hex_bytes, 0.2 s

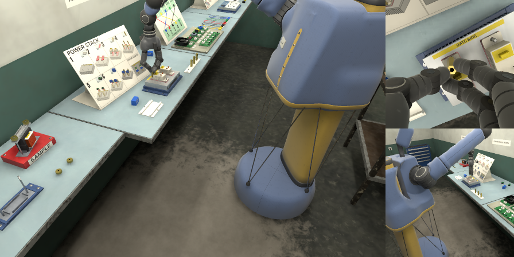R -196 653 1295, 1 100 0, 78 -1 63, 0, tips 0 -11 175, 15 14 178, -15 -1 173. Base. Camera 1579, 2 63 77, 100 -3 0

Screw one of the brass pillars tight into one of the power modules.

8077DF8027F4811CB1FFF800800800800800800800800800800800800
